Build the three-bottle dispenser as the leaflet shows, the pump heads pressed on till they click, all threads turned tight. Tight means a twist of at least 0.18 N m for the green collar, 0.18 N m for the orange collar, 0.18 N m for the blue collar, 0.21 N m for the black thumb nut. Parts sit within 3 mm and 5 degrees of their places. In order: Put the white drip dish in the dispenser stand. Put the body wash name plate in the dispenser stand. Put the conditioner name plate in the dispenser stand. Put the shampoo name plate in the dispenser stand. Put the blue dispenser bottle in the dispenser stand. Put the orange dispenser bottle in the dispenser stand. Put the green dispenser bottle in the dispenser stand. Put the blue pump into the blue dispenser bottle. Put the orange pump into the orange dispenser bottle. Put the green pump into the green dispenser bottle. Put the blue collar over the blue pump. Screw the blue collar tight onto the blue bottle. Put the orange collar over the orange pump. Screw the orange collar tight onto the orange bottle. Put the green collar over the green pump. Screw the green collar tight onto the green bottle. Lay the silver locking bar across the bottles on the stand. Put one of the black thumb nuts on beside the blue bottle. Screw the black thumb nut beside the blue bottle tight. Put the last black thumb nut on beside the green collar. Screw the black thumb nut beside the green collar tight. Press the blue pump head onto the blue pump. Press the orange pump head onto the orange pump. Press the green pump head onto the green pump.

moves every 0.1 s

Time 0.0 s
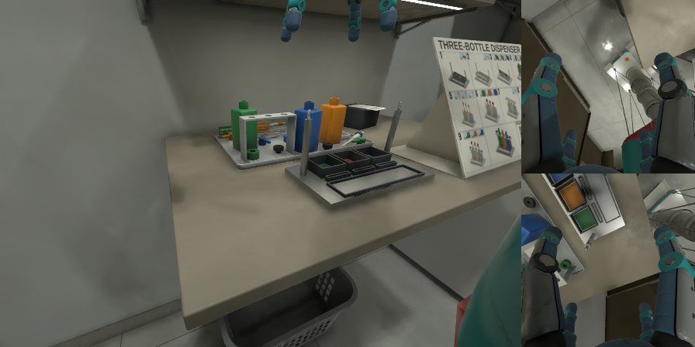C528 R522489333500600500429500430126t500427623i572500623m500572623r428500623e594451336 L447475293500600500571500570126t500573623i573500623m500427623r427500623e415441231 E457527

R501499499 L501499499
L497499494
L490500487e487493486
L482500478e479491477
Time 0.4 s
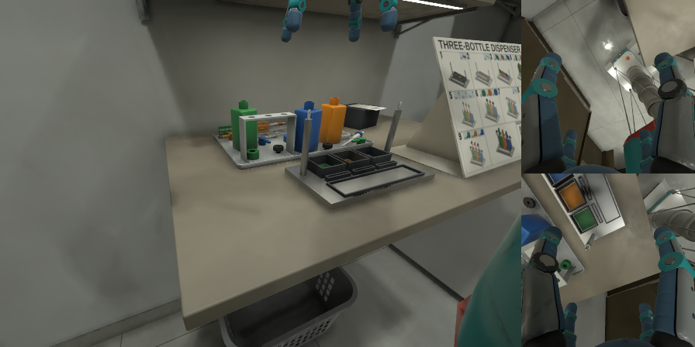C528 R523489333500600500429500430126t500427623i572500623m500572623r428500623e594451336 L444476289500600500571500570126t500573623i573500623m500427623r427500623e413440228 E457527

R500498499 L476501469
L472502463
L469502459
L467502458
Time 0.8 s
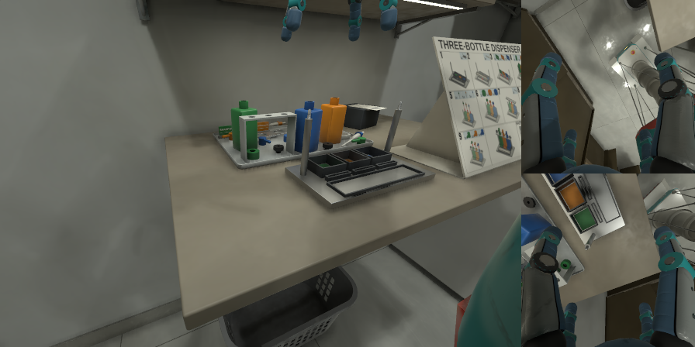C528 R523489333500600500429500430126t500427623i572500623m500572623r428500623e594451336 L432477273500600501571499570126t500573623i573500623m500427623r427500623e400440214 E457527

L467503458
L468503459
L468502459
L467502458
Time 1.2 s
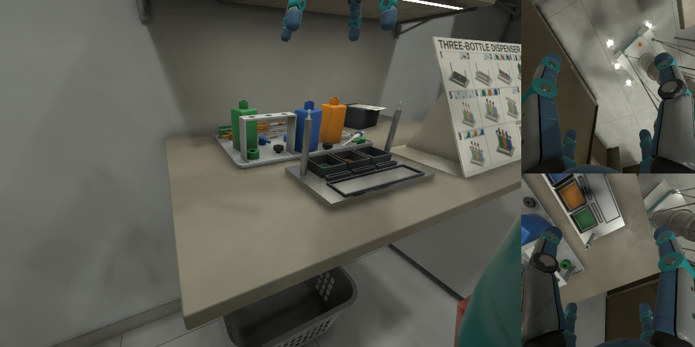C528 R523489333500600500429500430126t500427623i572500623m500572623r428500623e594451336 L418479255500600501571500570126t500573623i573500623m500427623r427500623e389443194 E457527

L468502458
L467502458e491504449
L467502459
L468503458
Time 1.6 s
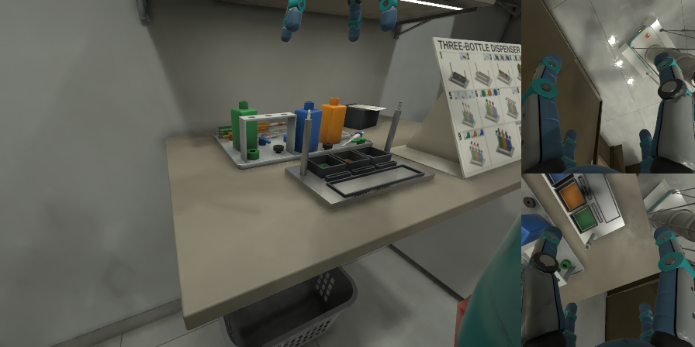C528 R523489333500600500429500430126t500427623i572500623m500572623r428500623e594451336 L404481236500600501571499570126t500573623i573500623m500427623r427500623e385446172 E457527

L468503458
L467502459
L467502459
L470503462
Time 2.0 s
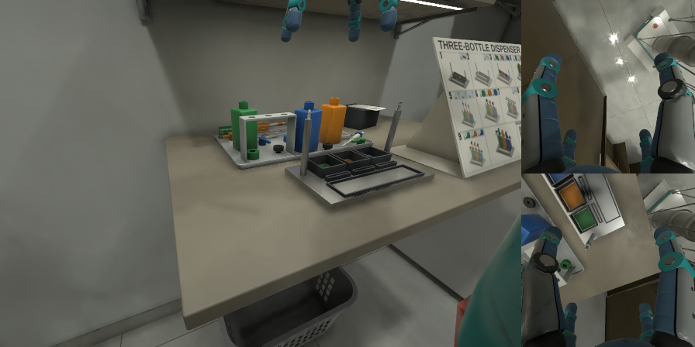C528 R523489333500600500429500430126t500427623i572500623m500572623r428500623e594451336 L390482218500600500571499570126t500573623i573500623m500427623r427500623e388448151 E457527

L474502467
L481501475
L487500483
L493499491
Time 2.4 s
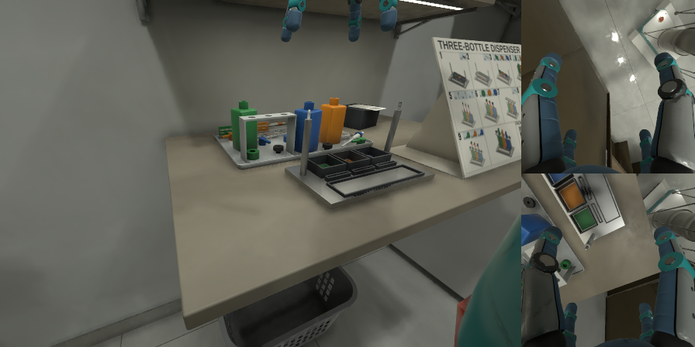C528 R523489333500600500429500430126t500427623i572500623m500572623r428500623e594451336 L382483208500600500571500570126t500573623i573500623m500427623r427500623e392449140 E457527

L498499496
L500499499
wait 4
L501498500
hold
L501498499
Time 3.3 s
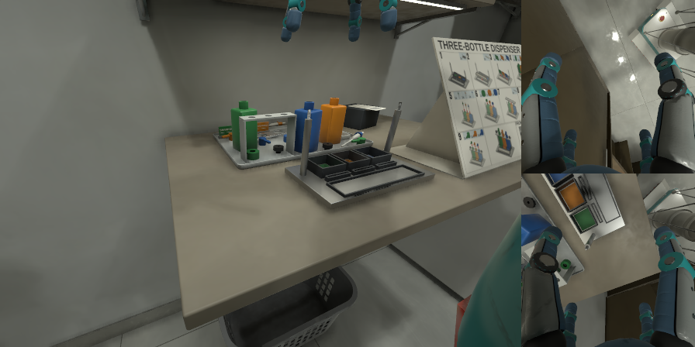C528 R523489333500600500429500430126t500427623i572500623m500572623r428500623e594451336 L382483208500600500571500570126t500573623i573500623m500427623r427500623e392449139 E457527

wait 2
E497499
E480492
E456483
E437476
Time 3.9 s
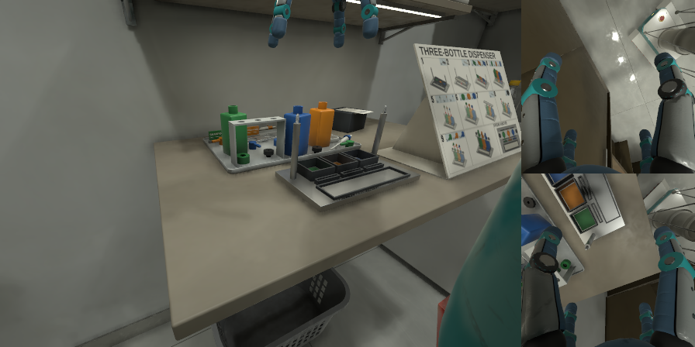C526 R515490334500600500434500425126t500427623i572500623m500572623r428500623e586452342 L384484199500600500566500575126t500573623i573500623m500427623r427500623e399449131 E453525

E439477
E459485
hold
hold
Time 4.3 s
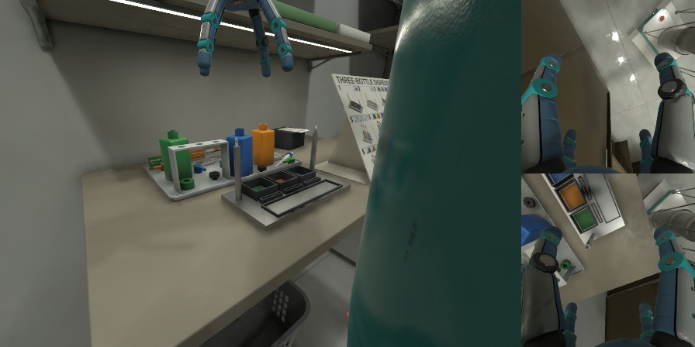C522 R493492334500600500451500413126t500427623i572500623m500572623r428500623e560453357 L392485175500600500549500587126t500573623i573500623m500427623r427500623e421451112 E441521

hold
hold
hold
hold
B502500498
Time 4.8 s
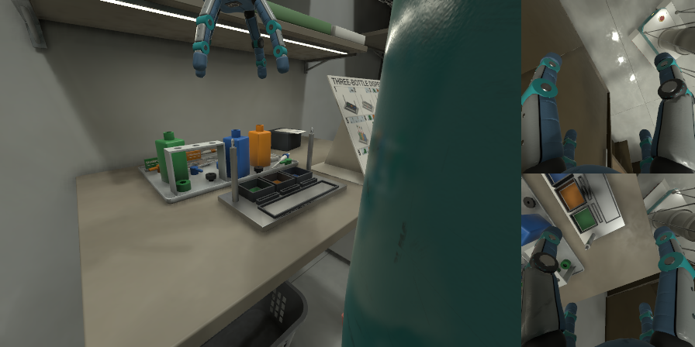C522 R492492334500600500452500412126t500427623i572500623m500572623r428500623e559453357 L393485174500600500548500587126t500573623i573500623m500427623r427500623e422451111 E440520

B511500489
B526499473
L496500504 B540499457
B548499448
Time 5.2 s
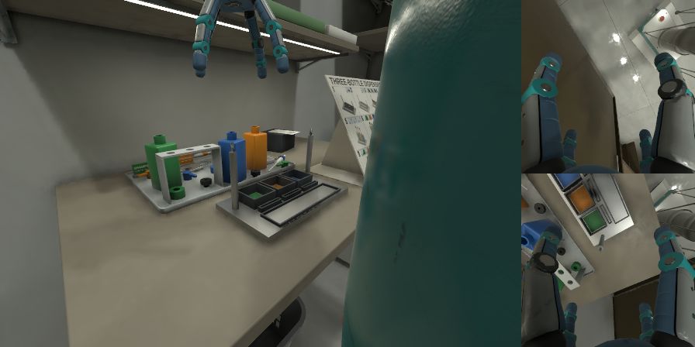C522 R492492334500600500452500412126t500427623i572500623m500572623r428500623e559453356 L392485174500600500548500587126t500573623i573500623m500427623r427500623e426451108 E440520

R500499500 L499500501 B552499440
B551497444
R501500501 B543496458
B530495475
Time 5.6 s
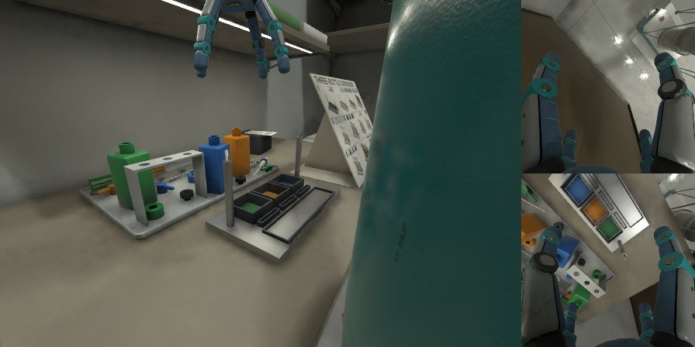C522 R492492334500600499452500412126t500427623i572500623m500572623r428500623e560453356 L392486175501600500549500587126t500573623i573500623m500427623r427500623e426451108 E440520

B515494497
R503496496 L505496494
hold
hold
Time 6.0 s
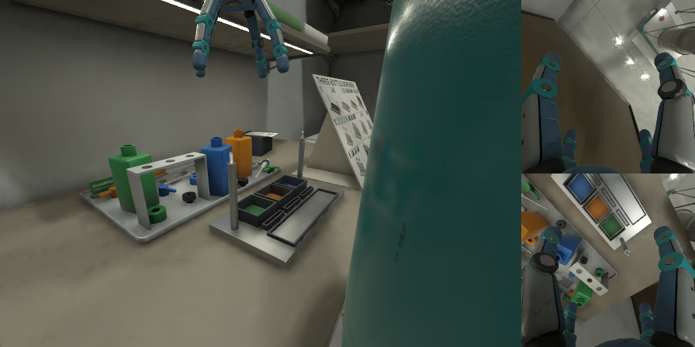C522 R492492334500600500452500412126t500427623i572500623m500572623r428500623e559453357 L393485174500600500548500587126t500573623i573500623m500427623r427500623e422451111 E440520

R499500501 L499500502
hold
hold
hold
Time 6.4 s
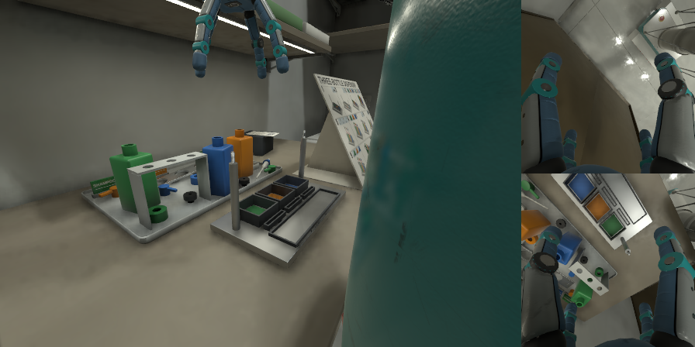C522 R492492334500600500452500412126t500427623i572500623m500572623r428500623e559453357 L393485174500600500548500587126t500573623i573500623m500427623r427500623e422451111 E440520

R501499500
hold
R500499501t500503500i497500500m500497500r503500500 B500500500
R502501508500502503500t500512500i489500500m500489500r511500500
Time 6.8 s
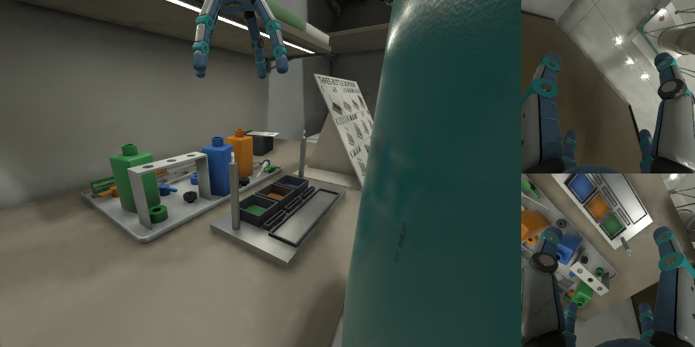C522 R492492335500600500452499412126t500429623i571500624m500571624r430500624e559453357 L393486174500600500548500587126t500573623i573500623m500427623r427500623e422451111 E440520

R502505519500505506500i488500500m500488500r512500500
R503509531499509510500t500510499i489500499m500489499r511500499
R504512540499511513500t500507499i490500499m500490499r510500499
R504514547499512514500t500506500i489500500m500489500r511500500
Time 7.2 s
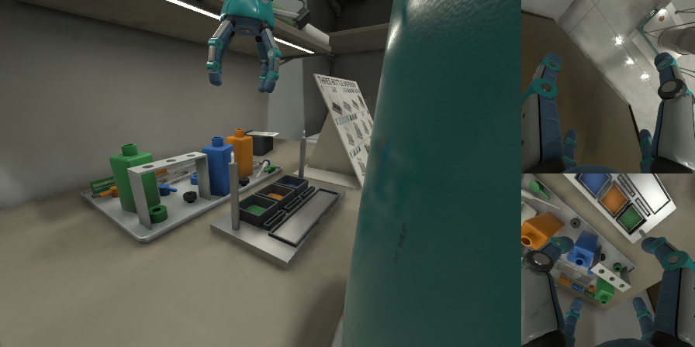C522 R492497349484599498441489420100t500443623i556500623m500556623r444500623e571452353 L393485174500600500548500587126t500573623i573500623m500427623r427500623e422451111 E440520

R504516551499513514500t500505500i488500500m500488500r512500500
R505518551498513513500t500505500i488500500m500488500r512500500
R506520550499513512500t500507500i488500500m500488500r512500500
R506521550499513511500t500508500i488500500m500488500r512500500
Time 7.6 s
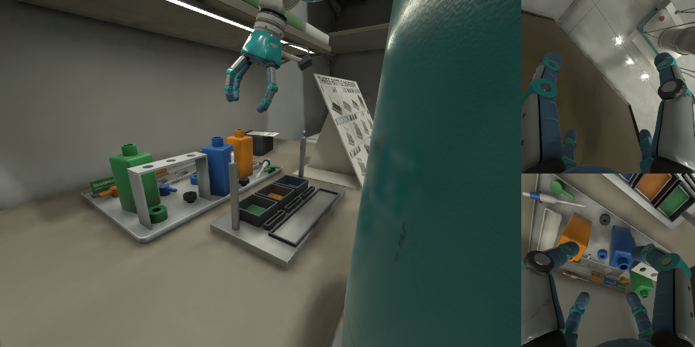C522 R492506371465594500430474433079t500450623i542500623m500542623r458500623e580450348 L393485174500600500548500587126t500573623i573500623m500427623r427500623e422451111 E440520

R507522549498512509500t500509500i488500500m500488500r512500500
R506524548498512506500t500509500i488500500m500488500r512500500
R506526548498512504500t500511500i488500500m500488500r512500500
R505528545498512501500t500512500i488500500m500488500r512500500
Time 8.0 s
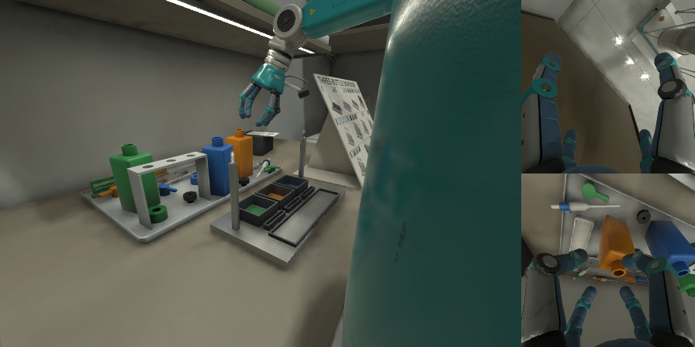C522 R494517393458591504422466448054t500462623i529500623m500529623r471500623e577453351 L393485174500600500548500587126t500573623i573500623m500427623r427500623e422451111 E440520

R503530543498512497500t500512500i495500500m500495500r505500500
R496534539496514490500t500512500i495500500m500495500r505500500
R489536535495515484500t500506499i495500498m500495498r505500498e449531523
R481534527494515479500t500514494i476500489m500476489r524500489
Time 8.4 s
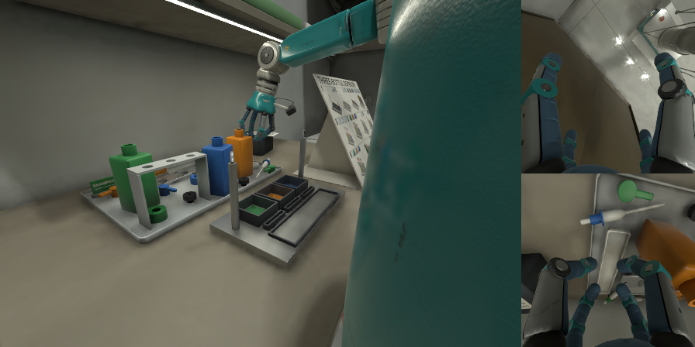C522 R491532409476597504408479467034t500474623i521500622m500521622r479500622e562465359 L393485174500600500548500587126t500573623i573500623m500427623r427500623e422451111 E440520

R478526517493514477500t500504500i499500500m500499500r501500500
R483520506495511482500t500511496i487500494m500487494r513500494
R490515500498507489500t500496503i511500505m500511505r489500505
R497508499499504495500t500497502
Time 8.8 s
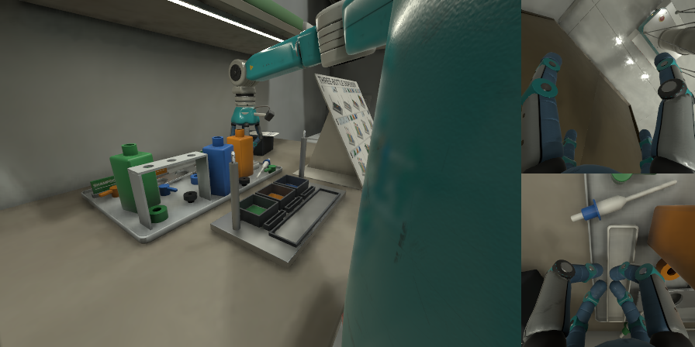C522 R485541412499600500402499481020t500481621i514500620m500514620r486500620e538475362 L393485174500600500548500587126t500573623i573500623m500427623r427500623e422451111 E440520

hold
R501499500
hold
hold
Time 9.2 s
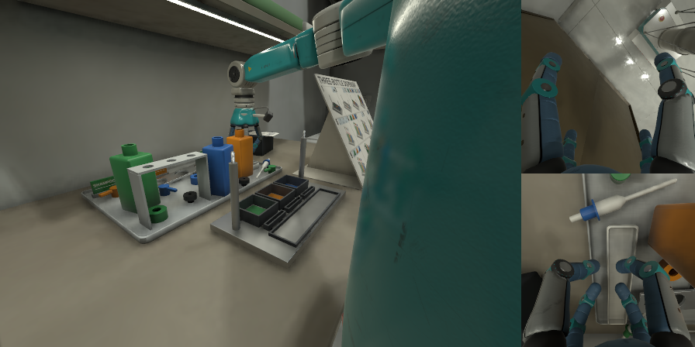C522 R485542412500600500402500482031t500478623i522500623m500522623r478500623e537476361 L393485174500600500548500587126t500573623i573500623m500427623r427500623e422451111 E440520

hold
R501498499
R501497499
hold
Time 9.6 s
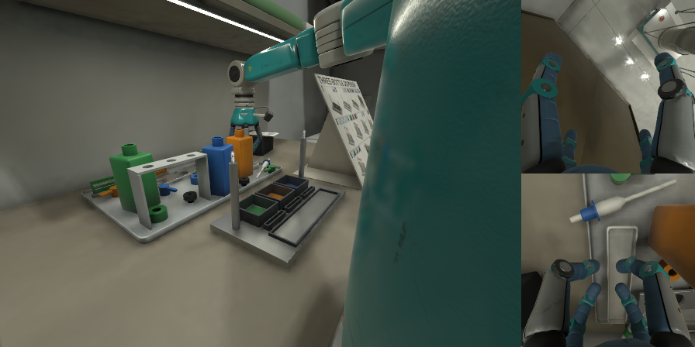C522 R485541412500600500402500482031t500477623i522500623m500522623r478500623e537475361 L393485174500600500548500587126t500573623i573500623m500427623r427500623e422451111 E440520

R501498500
hold
hold
R499507501500500499500t500505500i495500500m500495500r505500500
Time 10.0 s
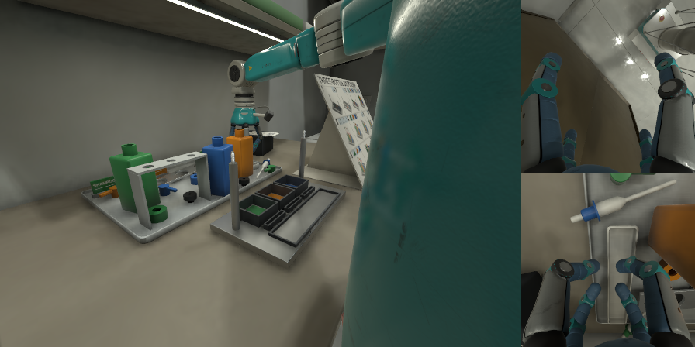C522 R485542412500600500402500482031t500478623i522500623m500522623r478500623e537475362 L393485174500600500548500587126t500573623i573500623m500427623r427500623e422451111 E440520

R498514502
R498517502i494500500m500494500r506500500
R499514501t500505500i494500500m500494500r506500500
R500510500t500505500i494500500m500494500r506500500
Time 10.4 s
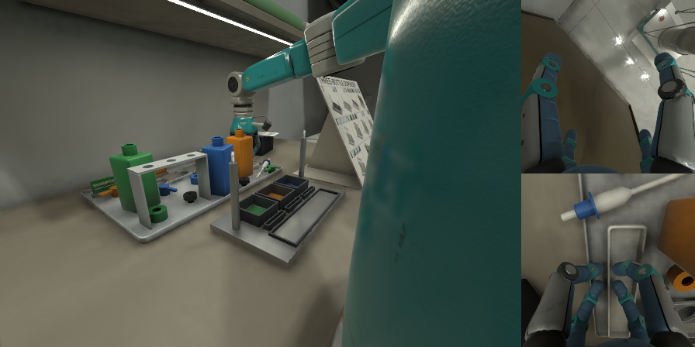C522 R484549412500600500402500482018t500484623i515500624m500515624r485500624e534479361 L393485174500600500548500587126t500573623i573500623m500427623r427500623e422451111 E440520

R501507499i494500500m500494500r506500500
Rt500505500i494500499m500494499r506500499
R500500500t500505500i494500499m500494499r506500499
Rt500505500i494500500m500494500r506500500
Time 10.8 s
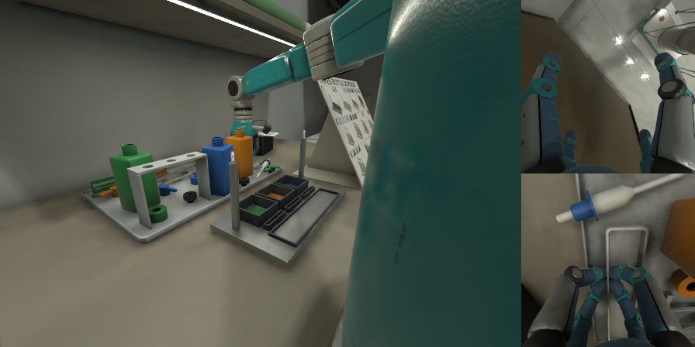C522 R485550413500600500402500482007t500489623i510500623m500510624r490500624e533480361 L393485174500600500548500587126t500573623i573500623m500427623r427500623e422451111 E440520

Ri499500500m500499500r501500500
Rt500504498i493500496m500493496r507500496
Rt500508494i487500491m500487491r513500491
Rt500511493i483500489m500483489r517500489
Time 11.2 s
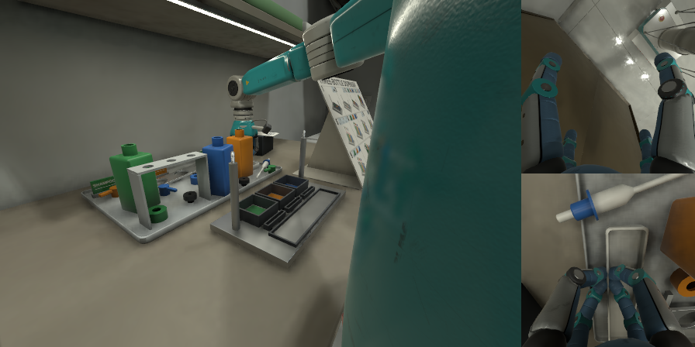C522 R484550413500600500402500482004t500491622i508500623m500508623r492500623e533481361 L393485174500600500548500587126t500573623i573500623m500427623r427500623e422451111 E440520

Rt500510494
Ri485500491m500485491
Rt500509495
R501497499
R501488498501498501500
R503478498502497501500
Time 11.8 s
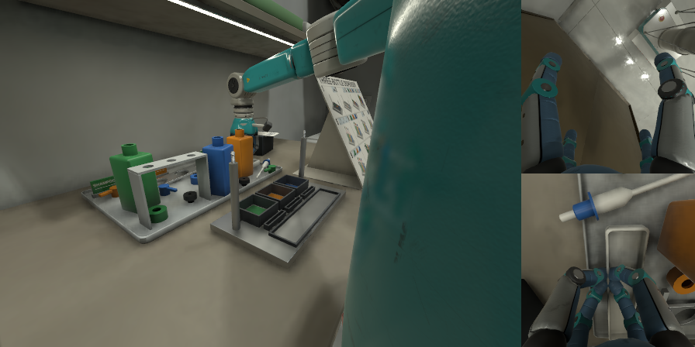C522 R485547412500600501402500480003t500491622i508500622m500508623r492500623e535479361 L393485174500600500548500587126t500573623i573500623m500427623r427500623e422451111 E440520

R508468494504493504500
R515462489507487507500
R525460487506483511500
R532460484504480515500
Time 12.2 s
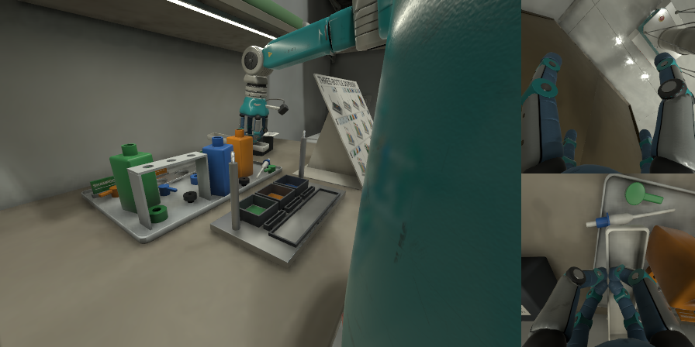C522 R492532408486599507409490461003t500491622i508500622m500508623r492500623e553468361 L393485174500600500548500587126t500573623i573500623m500427623r427500623e422451111 E440520

R531464478501477517500
R526469470498474516500
R516479461497472512500
R507489454497472508500
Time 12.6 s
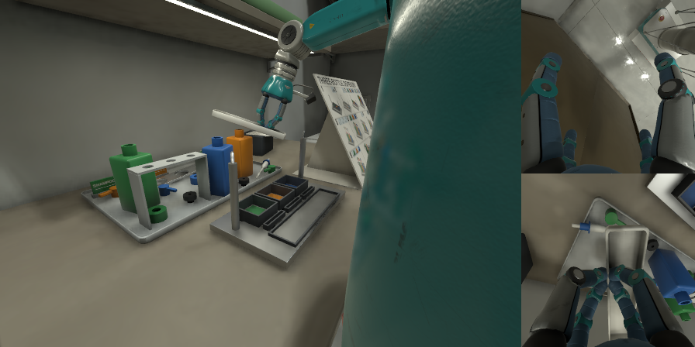C522 R502521394465593495434472430003t500491622i508500622m500508623r492500623e575456353 L393485174500600500548500587126t500573623i573500623m500427623r427500623e422451111 E440520

R502501451498473504500
R500508451500474500500
R503512450502476498500
R507514452504478496500
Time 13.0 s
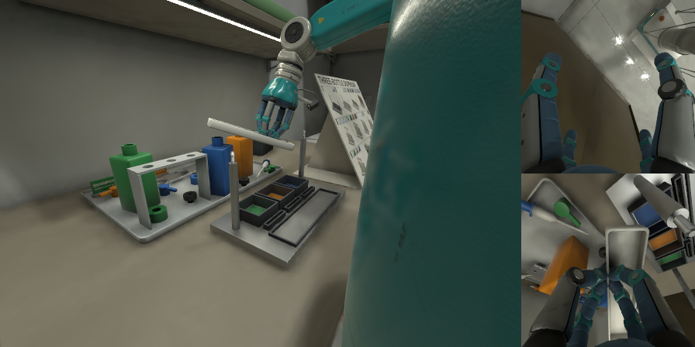C522 R503525372469594484465473411003t500491622i508500622m500508623r492500623e581451348 L393485174500600500548500587126t500573623i573500623m500427623r427500623e422451111 E440520

R514516454505479494500
R520517457507479492500
R527518462509479491500
R532519467510479489500
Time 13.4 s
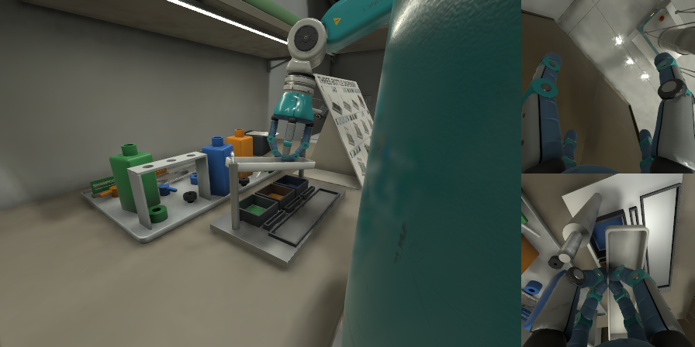C522 R514533354485598488493487401003t500491622i508500622m500508623r492500623e584447344 L393485174500600500548500587126t500573623i573500623m500427623r427500623e422451111 E440520

R532521472510479489500
R527522477510481490500
R517520485507486493500
R508516492504492496500
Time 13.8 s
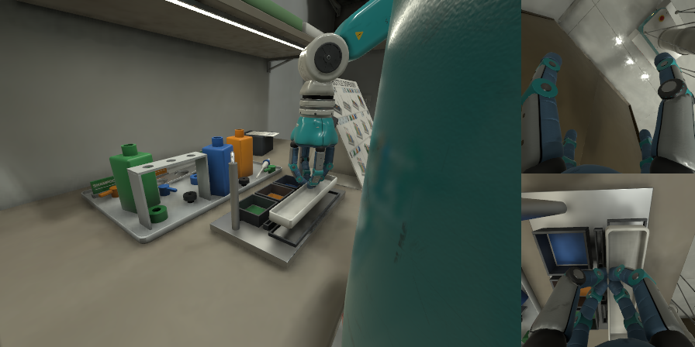C522 R524542346499600499517499401003t500491622i508500622m500508623r492500623e585446343 L393485174500600500548500587126t500573623i573500623m500427623r427500623e422451111 E440520

R503509497502497498500
hold
R500499500
hold
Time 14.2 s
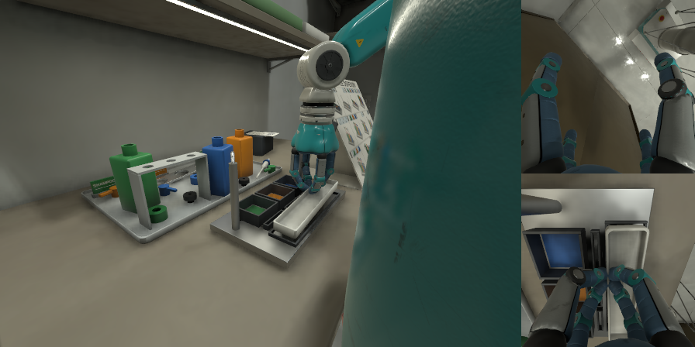C522 R525544346500600500518500402003t500491622i508500622m500508623r492500623e584448345 L393485174500600500548500587126t500573623i573500623m500427623r427500623e422451111 E440520

hold
hold
R500499500
hold
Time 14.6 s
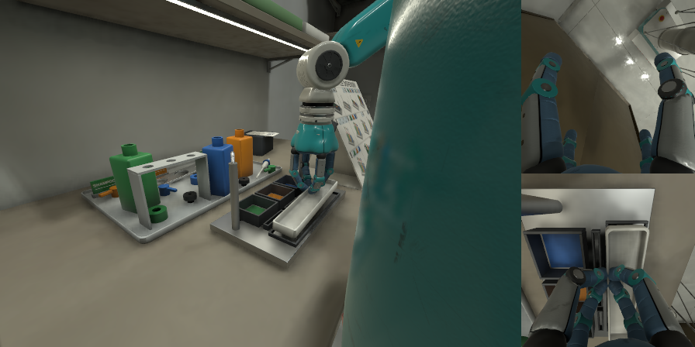C522 R524544346500600500518500402003t500491622i508500622m500508623r492500623e584448345 L393485174500600500548500587126t500573623i573500623m500427623r427500623e422451111 E440520

R500499500
hold
hold
R500499500499500500500
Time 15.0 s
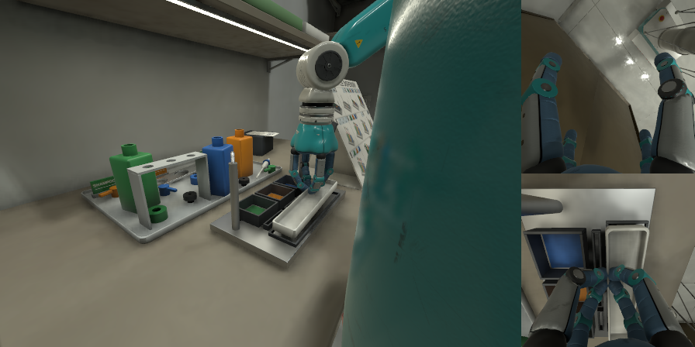C522 R524544346500600500518500402003t500491622i508500622m500508623r492500623e584448345 L393485174500600500548500587126t500573623i573500623m500427623r427500623e422451111 E440520

R501500499497500499500
R501501499496501499500
R501501499496501500500
R501502499497501500500
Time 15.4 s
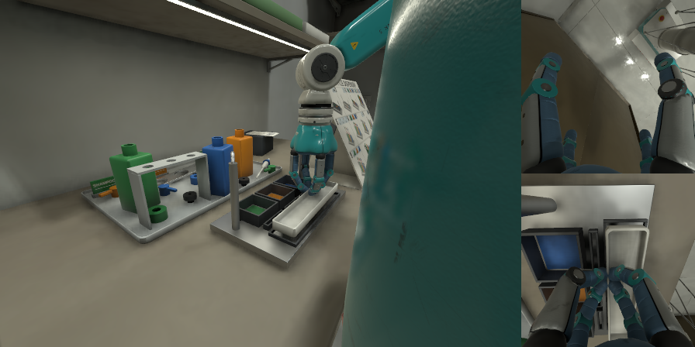C522 R525545345501600495517495402003t500491622i508500622m500508623r492500623e583448345 L393485174500600500548500587126t500573623i573500623m500427623r427500623e422451111 E440520

R501502499
R501503499
R501503499
R501502500
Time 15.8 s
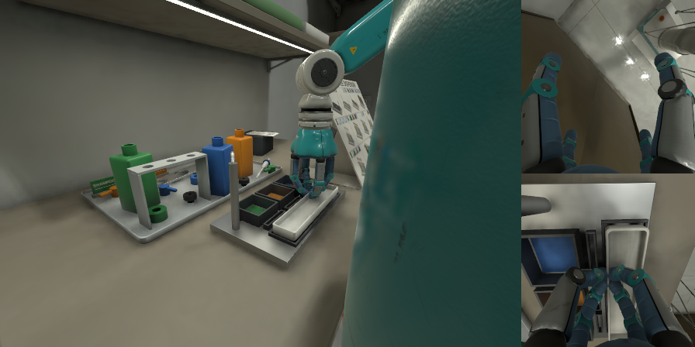C522 R525547345501600494516494402003t500491622i508500622m500508623r492500623e583449346 L393485174500600500548500587126t500573623i573500623m500427623r427500623e422451111 E440520

hold
R500499500
hold
hold
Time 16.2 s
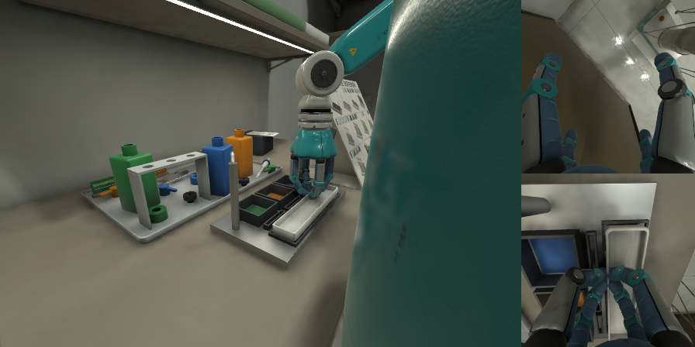C522 R525547345501600494516494402003t500491622i508500622m500508623r492500623e583450346 L393485174500600500548500587126t500573623i573500623m500427623r427500623e422451111 E440520

Rt500504498i492501496m500492496r508501496
Rt500499500i499500500m500499500r501500500
Rt500498500i501500500m500501500r499500500
Rt500497500i503500500m500502500r497500500
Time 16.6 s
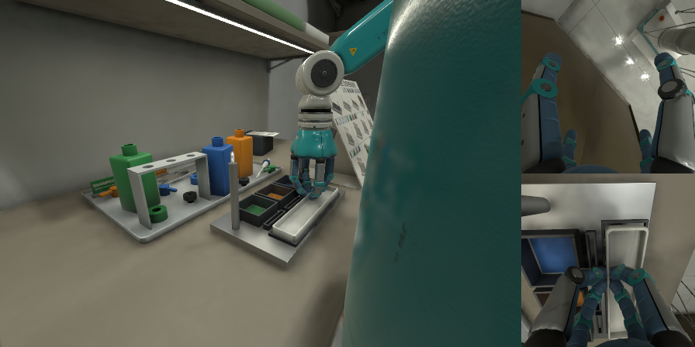C522 R525547345501600494516494402006t500490622i509500623m500510623r490500623e583450346 L393485174500600500548500587126t500573623i573500623m500427623r427500623e422451111 E440520

Rt500496500i504500499m500503499r496500499
Rt500496500m500504499
Rt500495501i503500500r497500500
Rt500495501i502500500m500503500
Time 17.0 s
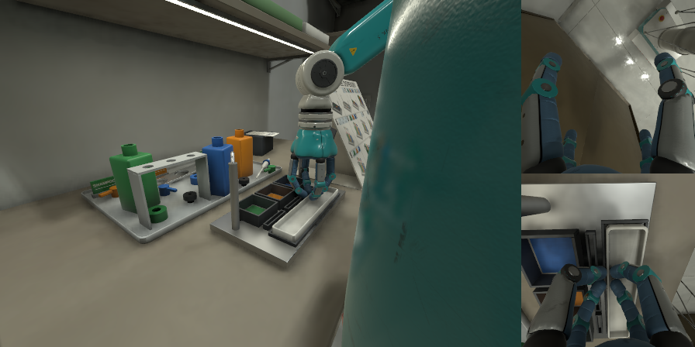C522 R525547345501600494516494402012t500488621i513500622m500513622r487500623e583450346 L393485174500600500548500587126t500573623i573500623m500427623r427500623e422451111 E440520

Rt500495501m500501500
Rt500495502
R500498500t500495502
R500495500
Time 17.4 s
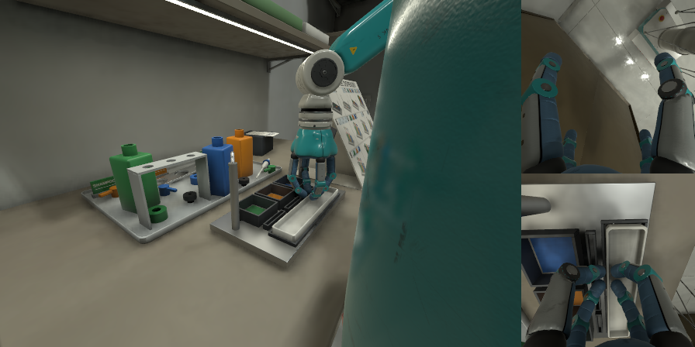C522 R525546345501600494516494402016t500485622i514500622m500514622r486500623e583449346 L393485174500600500548500587126t500573623i573500623m500427623r427500623e422451111 E440520

R500492500t500495502
R500491499t500500501i501500500m500501500r499500500
R501493499t500502500r498500500
R501496500t500502500i502500501m500502501
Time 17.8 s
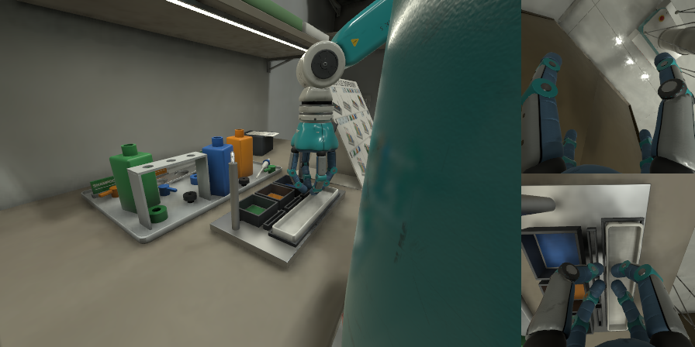C522 R525544345501600494516494402017t500484623i514500622m500515622r485500623e584448345 L393485174500600500548500587126t500573623i573500623m500427623r427500623e422451111 E440520

hold
hold
hold
R496491500501500501500t500494500i507500500m500507500r493500500
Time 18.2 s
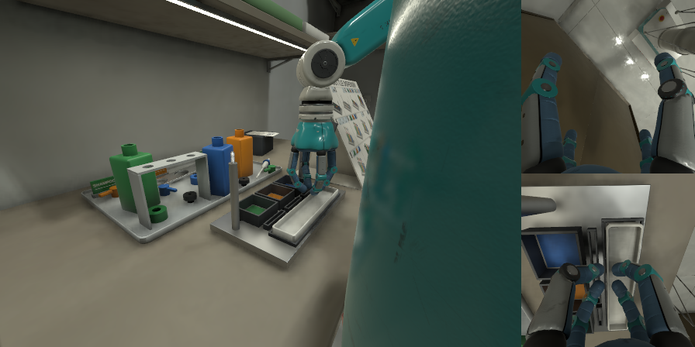C522 R525543345501600494516494402018t500484623i516500623m500516623r484500623e584448345 L393485174500600500548500587126t500573623i573500623m500427623r427500623e422451111 E440520

R489482500502500503500
R477478500504500505500
R466477500506500506500
R459478501507500506500t500499500m500501500
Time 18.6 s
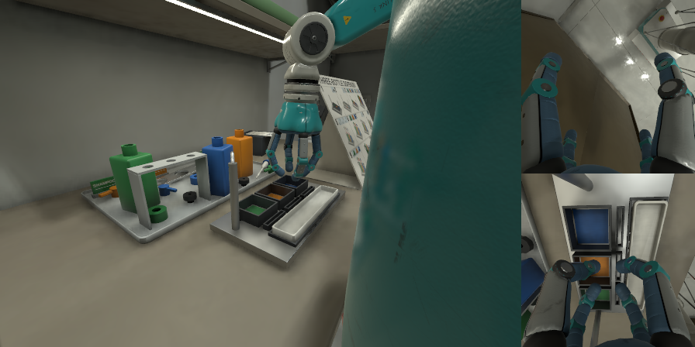C522 R513534346493600501517502401030t500478623i522500623m500522623r478500623e583448345 L393485174500600500548500587126t500573623i573500623m500427623r427500623e422451111 E440520

R454478502507500507500
R452479502506500507500
R452480502507500507500e472521521
R452482503507500507500e467518519
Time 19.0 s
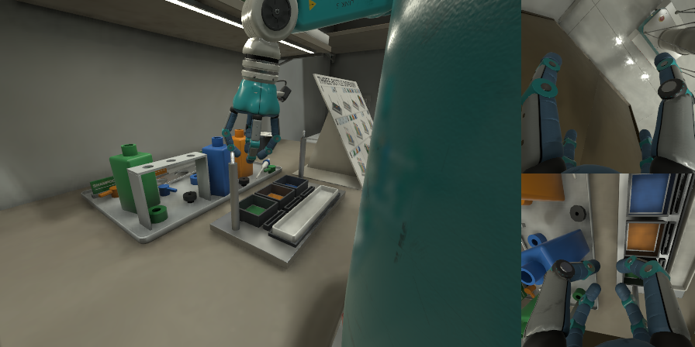C522 R492526346483598511516514402031t500478623i522500623m500522623r478500623e573457354 L393485174500600500548500587126t500573623i573500623m500427623r427500623e422451111 E440520

R452483504506500507500
R452485507506500507500
R452489511506500507500
R452495516505499507500
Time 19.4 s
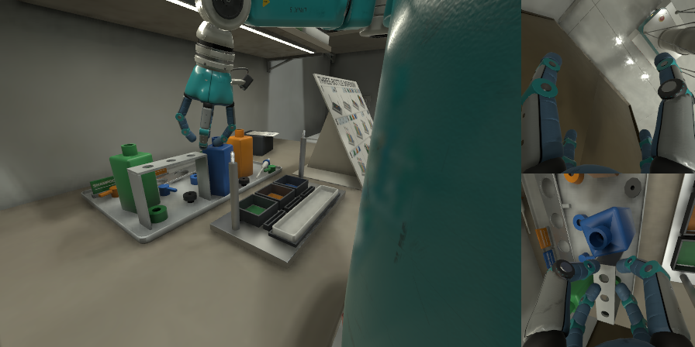C522 R470520350473594519514524404031t500478623i522500623m500522623r478500623e556464360 L393485174500600500548500587126t500573623i573500623m500427623r427500623e422451111 E440520

R453502519504499506500
R455509521503500505500
R457513522502500504500e467516502
R458515522500499502500
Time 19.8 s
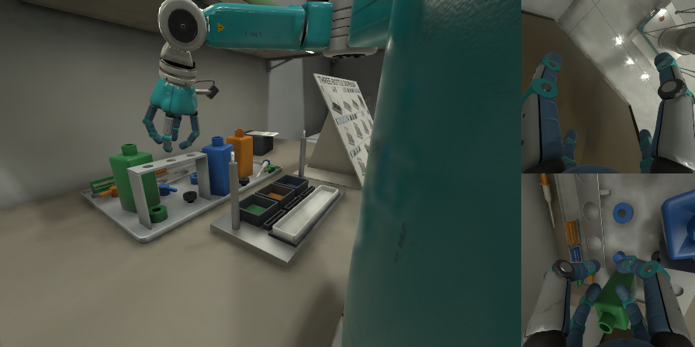C522 R450525359467592522513527405031t500478623i522500623m500522623r478500623e541472362 L393485174500600500548500587126t500573623i573500623m500427623r427500623e422451111 E440520

R456514521498499499500
R455512520497500496500
R454510519496500494500
R456510515496500494500
